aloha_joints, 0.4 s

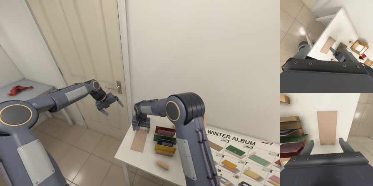R joints -31 55 -11 85 -12 50 43, 504 -8 104, 0 0 -100, 20 98 0, 87. L joints 20 37 31 78 -16 62 -154, 566 170 243, 11 -41 -91, 24 -87 43, 110. Torso joints 567. Base. Camera 60 2 774, 79 0 -61, 0 -100 0
[0.342, 0.650, 0.537, 1.367, -0.284, 1.087, -2.693, 1.00, -0.533, 0.956, -0.194, 1.475, -0.210, 0.866, 0.756, 0.79, 0.567, 0.000, 0.000, 0.000]

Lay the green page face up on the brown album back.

[0.342, 0.651, 0.537, 1.365, -0.285, 1.087, -2.693, 1.00, -0.447, 0.746, -0.094, 1.543, -0.312, 1.004, 0.314, 0.24, 0.567, 0.000, 0.000, 0.000]
